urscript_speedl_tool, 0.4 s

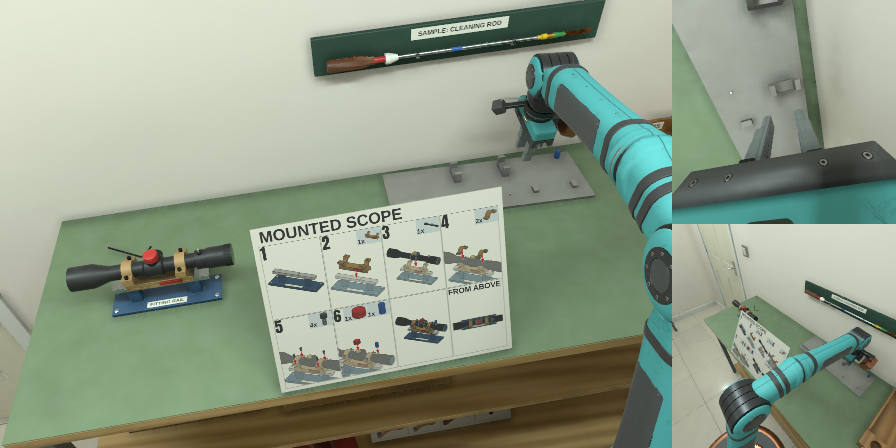R 372 825 1009, -3 98 21, -13 -21 97, 30. Base. Camera 1757, -5 72 70, 100 7 0

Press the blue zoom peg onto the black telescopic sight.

speedl(in_tool([-0.175, 0.035, 0.031, -0.04, 0.02, -0.03]), a=5)
rq_move(192)
set_base([0.000, 0.000, 0.000])
